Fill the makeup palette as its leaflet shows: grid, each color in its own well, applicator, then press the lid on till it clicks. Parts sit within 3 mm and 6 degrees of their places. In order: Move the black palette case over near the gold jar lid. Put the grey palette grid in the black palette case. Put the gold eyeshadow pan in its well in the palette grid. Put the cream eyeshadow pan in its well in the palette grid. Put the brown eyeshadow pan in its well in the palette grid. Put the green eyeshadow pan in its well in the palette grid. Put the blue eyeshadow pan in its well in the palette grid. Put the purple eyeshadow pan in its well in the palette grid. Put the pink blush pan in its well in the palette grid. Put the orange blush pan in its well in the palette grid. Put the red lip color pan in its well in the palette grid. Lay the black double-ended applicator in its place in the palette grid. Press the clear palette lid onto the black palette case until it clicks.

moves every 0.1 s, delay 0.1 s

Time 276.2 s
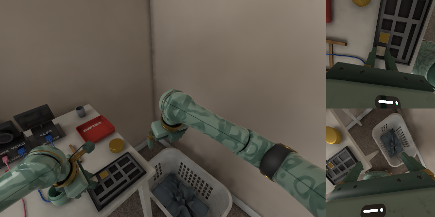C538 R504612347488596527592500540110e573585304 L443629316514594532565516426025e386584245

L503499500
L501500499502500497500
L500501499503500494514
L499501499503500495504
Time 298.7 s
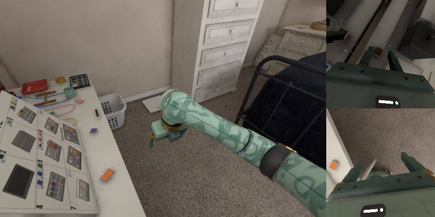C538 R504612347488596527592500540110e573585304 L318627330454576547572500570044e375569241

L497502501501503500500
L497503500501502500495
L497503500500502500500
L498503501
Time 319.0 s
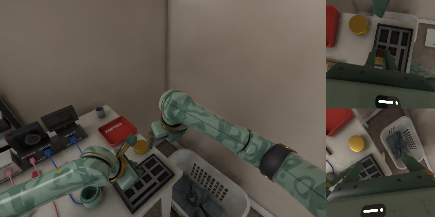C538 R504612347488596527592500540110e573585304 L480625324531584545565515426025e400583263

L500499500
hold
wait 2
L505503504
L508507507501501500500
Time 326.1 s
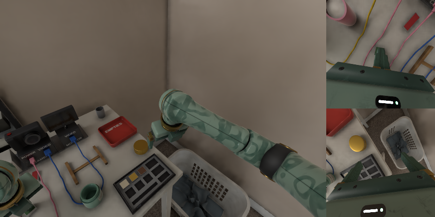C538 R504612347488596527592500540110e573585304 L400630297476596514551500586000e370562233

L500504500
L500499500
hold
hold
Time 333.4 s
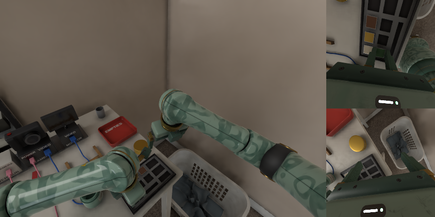C538 R504612347488596527592500540110e573585304 L478629307501598521565515425025e410582271

L499500499502500495500
L500500499501501498514
L500500500501500500504
L500499500
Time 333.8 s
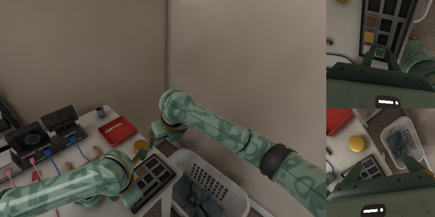C538 R504612347488596527592500540110e573585304 L477630307506597523565514425039e407583268

L500495499500500500500
L500490499
L500481500
L500472500
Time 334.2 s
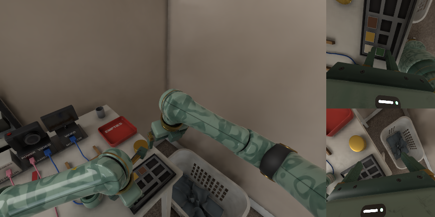C538 R504612347488596527592500540110e573585304 L477627307506597524565514425029e407582268

L500467500
L500469499
L500480499
hold
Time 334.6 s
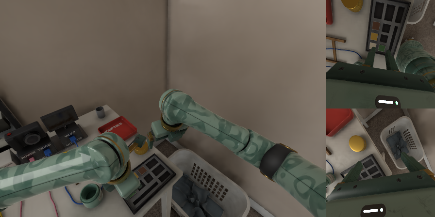C538 R504612347488596527592500540110e573585304 L477614307506597524565514425029e405574273

hold
hold
R507492500500502500460 L501496500500495499500
R517484501500504500460 L502492500500490497500
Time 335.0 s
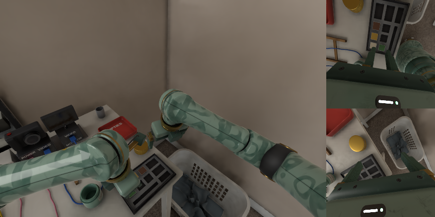C538 R505612347488596527592500540110e573585304 L477613307506597523566514426029e405572274

R530479505500506500460 L503488499501484495500
R541478509500508500468 L502485498501479494500e500491504
R548478511500509500500 L503482498500477494500
R552479511499509499500 L503482499500477494500
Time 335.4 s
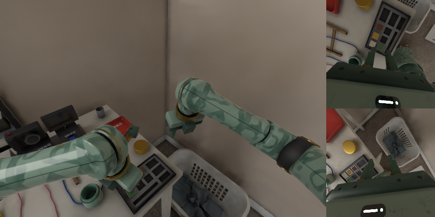C538 R519603349491595529595500530038e583579305 L478608307507596526583509446029e405569275

R554478509499510499500e537482492 L503483499501478494500
R554478506500510500500 L502484498501480495500
R554477501500509500500 L502488498500485496500
R554476497499509499500 L502492499500489497500
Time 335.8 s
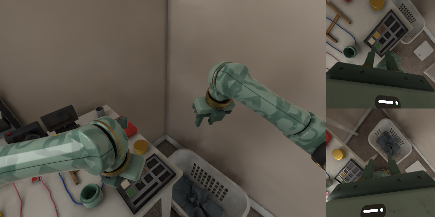C538 R542594352495595529599500517038e599572302 L479601306506596528597502474029e406562278

R552475493499509499500 L501496499
R550475489500508500500
R548476488500508500500
R543479489499507499500
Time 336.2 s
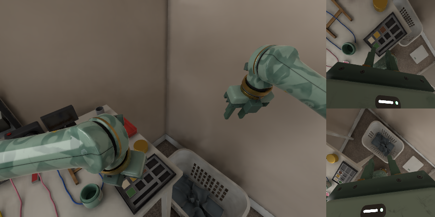C538 R564583348498595530600500504038e616561292 L479600306506596528598500481029e406559279

R532484492499505500500
R520489495499504500500
R510495497
hold
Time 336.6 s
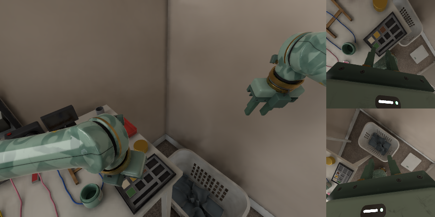C538 R576577345501596529600500497038e624553284 L479600306506596528598500481029e406559279

hold
hold
B500500502
B501501507
B503502515
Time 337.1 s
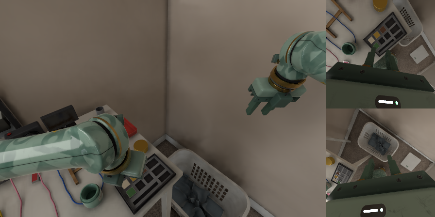C538 R576577345501596529600500497038e624553284 L479600306506596528598500481029e406559279

B504504523
B505505531
B506506538
B507507545
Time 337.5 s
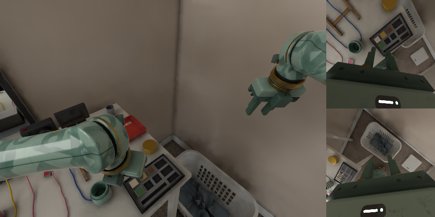C538 R576577345501596529600500497038e624553284 L479600306506596528598500481029e406559279

B508508552
B509509558
B510510564
B511511570
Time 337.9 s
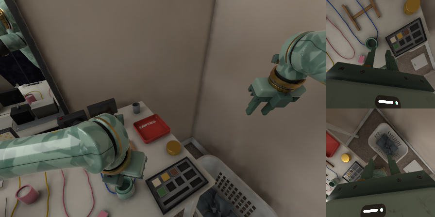C538 R576577345501596529600500497038e624553284 L479600306506596528598500481029e406559279

B512512574
B512512577
R500499499 B512513580
B513514582
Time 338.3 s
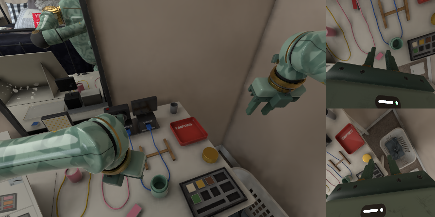C538 R576577345501596529600500497038e624553284 L479600306506596528598500481029e406559279

B513514584
B513513584
B513513584
B513513584
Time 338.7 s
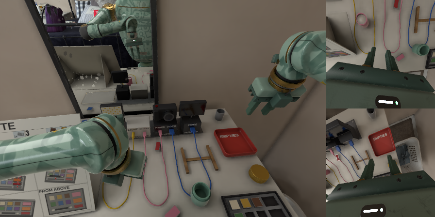C538 R576577345501596529600500497038e625553284 L479600306506596528598500480029e406559279

B513513581
B513513579
B512512575
B511512572
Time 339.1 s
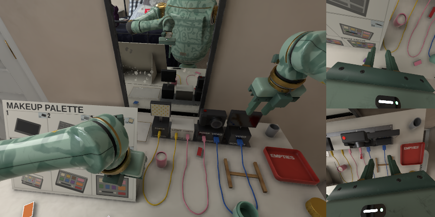C538 R576577345501596529600500497038e625553284 L479600306506596528598500480029e406559279

B510511567
B510510562
B509509555
B508508549
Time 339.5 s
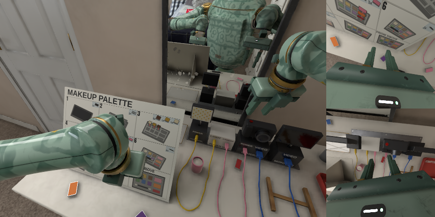C538 R576577345501596529600500497038e625553284 L480600306506596528598500480029e406559279

B507506543
B506505536
B504504528
B503503519
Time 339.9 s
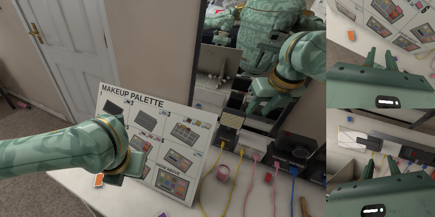C538 R576577345501596529600500497038e625553284 L479600306506596528598500480029e406559279

B502502511
hold
hold
hold
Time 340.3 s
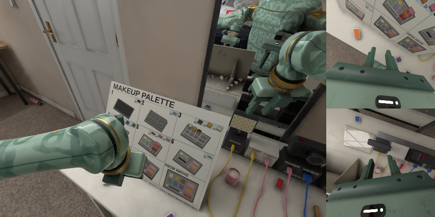C538 R576577345501596529600500497038e625553284 L479600306506596528598500480029e406559279

hold
hold
R500501500 L500501500e499497501
R500507500e502502500 L500507500e497490505
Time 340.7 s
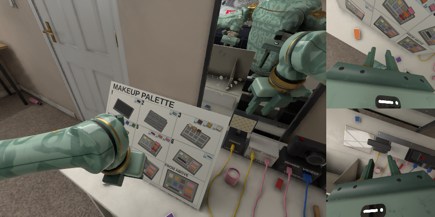C538 R576577345501596529600500497038e625553284 L479600306506596528598500480029e406559279

R500516500e503507501 L500516500e495488509
R500522501499500500500e504513501 L500522500499500500500e495492511
R500524500e503515501 L499523500e497495511
R500519499e504515500 L500519499e498495511
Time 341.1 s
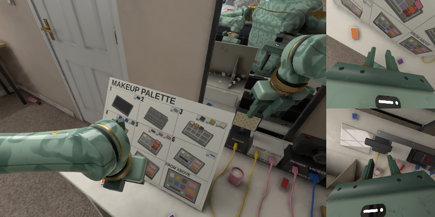C538 R577578342501596528600500497038e626549281 L480601303506596528598500481029e405550279

R500512498501500500500e503513501 L500512499e499492510
L500503499501500500500e499488505
R501499499 Le500490501
hold
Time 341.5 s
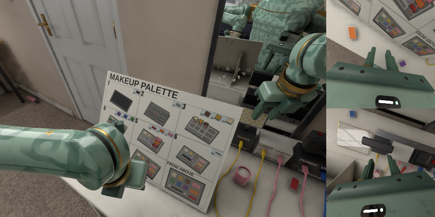C538 R578576339501596529600500497038e628548278 L481599300506596529598500481029e406540280

hold
R499501500
R499498501500500500505
R498489506501501500500
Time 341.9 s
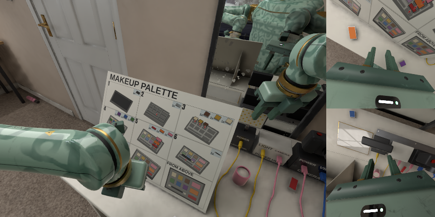C538 R578577339501596529600500497038e628548278 L481599300506596529598500481029e406539280

R497479514503503500500
R495468523504505499500
R494459530505506499500
R491456537506507499500
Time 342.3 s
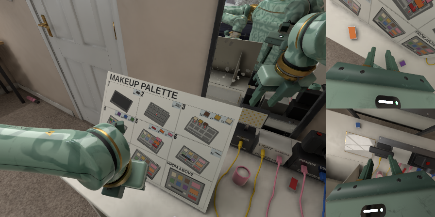C538 R576566346503595532600500492043e624548284 L481599300506596529598500481029e406539280

R489463541507508499503
R485484545509510498500e470493529
R482507545509511498494
R482530538508510498500
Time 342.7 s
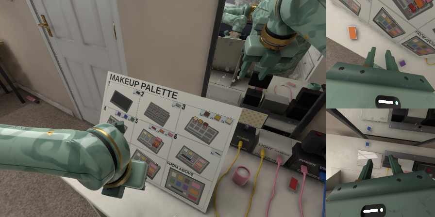C538 R571555365509591541598500478046e612543298 L481599300506596529598500481029e406539280

R484546529507508498500
R485553523507507498500
R486554520506506498500
R486554520506506498500e481536502
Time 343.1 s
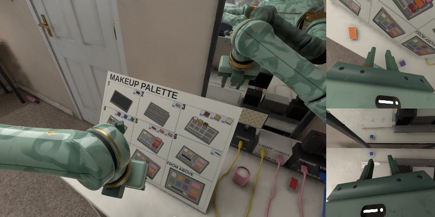C538 R564573377517587547594499467040e602554304 L481599300506596529598500481029e406539280

R486554520506506499500
R486555519506506499500
R486554519506506498500
R487551518505505498500
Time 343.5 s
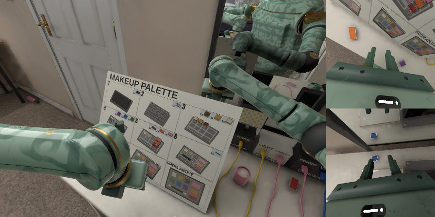C538 R559596386524583551591499458040e593567305 L481599300506596529598500481029e406539280

R488545516505504499500
R491534511504503499500
R494522507503502499500
R497511503
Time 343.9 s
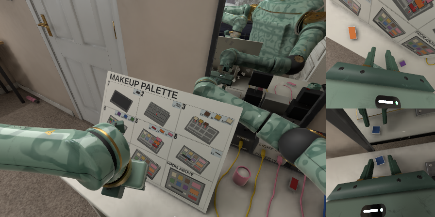C538 R554612393529579553588500452040e584573307 L481599300506596529598500481029e406539280

R500504500
hold
hold
hold
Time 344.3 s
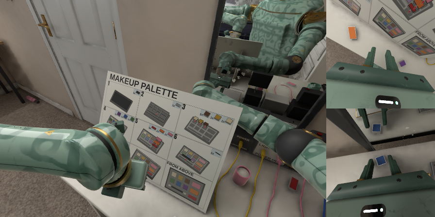C538 R554614394529579554588500452040e582575307 L481599300506596529598500481029e406539280

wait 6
R500499500
R500500501
R501501503
R501502504
R501503503
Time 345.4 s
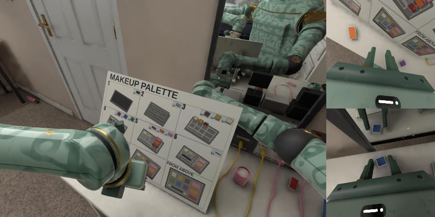C538 R554615395530579554588500452040e582574307 L481599300506596529598500481029e406539280

R500504501
R501505500
R500505500
R500505500500499500500
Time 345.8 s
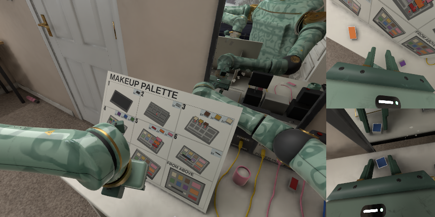C538 R554617396529579554588500452040e581575307 L481599300506596529598500481029e406539280

R500499500500500500500
hold
hold
hold
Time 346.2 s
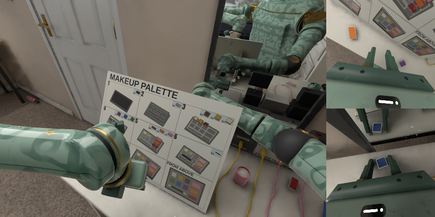C538 R554617396529579554588500452040e581575307 L481599300506596529598500481029e406539280

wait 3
R500495499500499500500
R500490499
R500488500
R500490500
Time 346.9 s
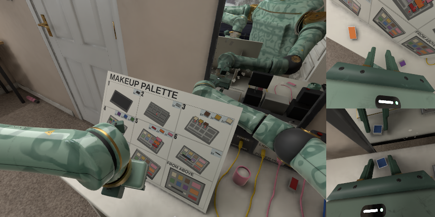C538 R554615396529579554588500453040e581574307 L481599300506596529598500481029e406539280

hold
R500497499
hold
hold
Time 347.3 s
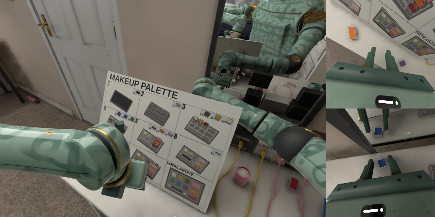C538 R554613396529579554588500453040e582573307 L481599300506596529598500481029e406539280

hold
R500501500
R499503499
R499504498500501500500
R500504498
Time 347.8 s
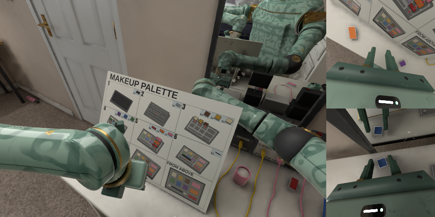C538 R554614395529579554588500453040e581574307 L481599300506596529598500481029e406539280

R500505498
R500505498
R500505499
R500505499
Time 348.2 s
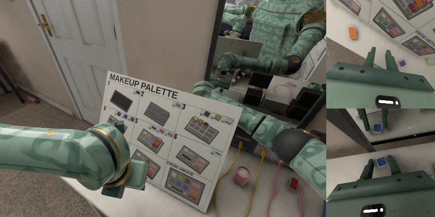C538 R554616395529579554588500452040e581575307 L481599300506596529598500481029e406539280

R500505499
R500504500
R500499500
hold
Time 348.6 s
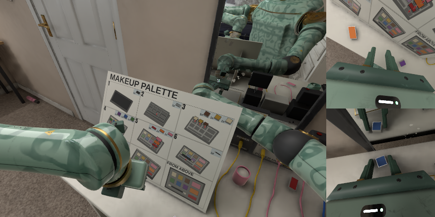C538 R554617395529579554588500452040e581575307 L481599300506596529598500481029e406539281

hold
hold
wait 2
R501495500
R501490499
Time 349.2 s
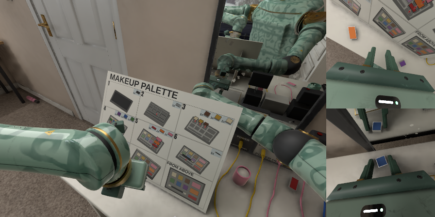C538 R554617395529579554588500452040e581575307 L481599300506596529598500481029e406539280

R500488499
R500490500
R500494500
hold
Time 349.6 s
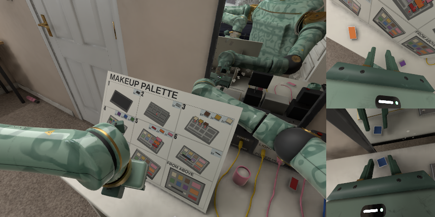C538 R554613395529579554588500452040e581574307 L481599300506596529598500481029e406539280

R500499499
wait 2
R500503500
R500506500500499500500
R500507499
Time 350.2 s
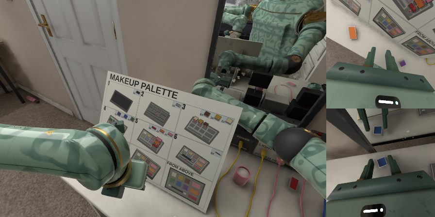C538 R554614395529579554588500452040e581574307 L481599300506596529598500481029e406539280

R501505499
R501503499
hold
hold
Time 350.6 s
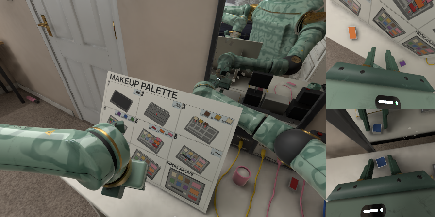C538 R554616395529579554588500453040e582575307 L481599300506596529598500481029e406539280

R499499500500500500460
hold
hold
hold
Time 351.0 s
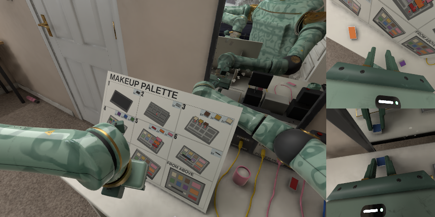C538 R554616395529579554588500453025e581575307 L481599300506596529598500481029e406539280

R501498499
R501491499
R500480500
R500465500
R500458500
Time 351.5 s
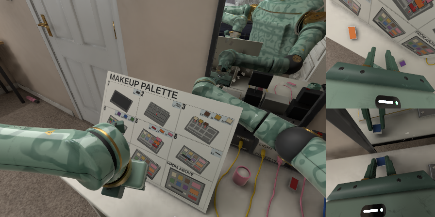C538 R554610395529579554588500453025e582574307 L481599300506596529598500481029e406539280

R500470500
hold
R500498500
R500499500
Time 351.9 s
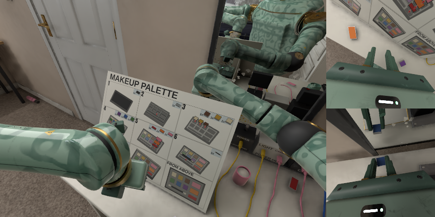C538 R554600395529579554588500453025e582570309 L481599300506596529598500481029e406539280

R501498499
R503492494501498500500
R506484487501496500500
R511474479500494500500
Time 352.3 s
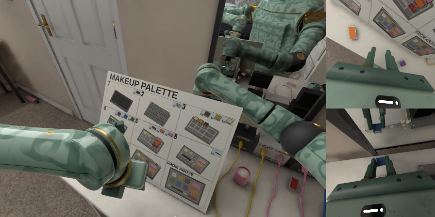C538 R555598393528578555589500455025e584570308 L481599300506596529598500481029e406539280

R514465474499493500500
R515460470499492500500
R516459468499491500500
R517458467499490500500
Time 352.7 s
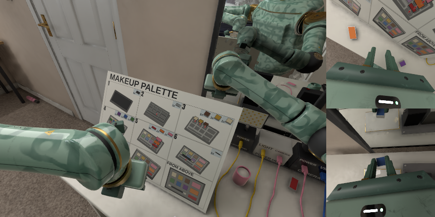C538 R560583382522578558594500465025e596567304 L481599300506596529598500481029e406539280

R517457467499490500500
R517457468499491500500
R516458468499491500500
R516458467499490500500
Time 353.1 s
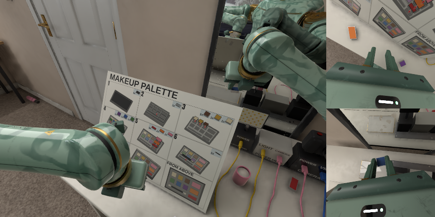C538 R567566368513578561598500479025e610558297 L481599300506596529598500481029e406539280

R517458467499490500500
R516460469499491500500
R513465473499492500500
R509474480500494500500
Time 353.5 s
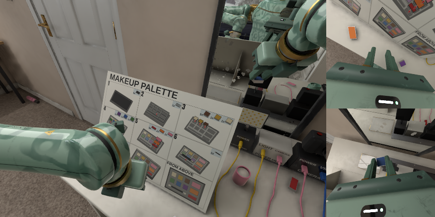C538 R574549354505578562600500492025e621548289 L481599300506596529598500481029e406539280

R507482487500496500500
R504490493
hold
hold
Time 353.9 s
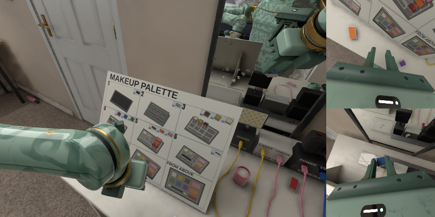C538 R576543349502579562600500497025e624543285 L481599300506596529598500481029e406539280

hold
B499501497
B496505490
B491510479
B487515467
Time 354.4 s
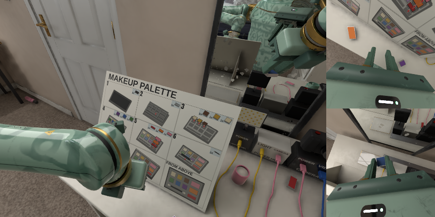C538 R576543349502579562600500497025e624543285 L481599300506596528598500481029e406539280

B483521456
B480525447
B477529438
B474533432
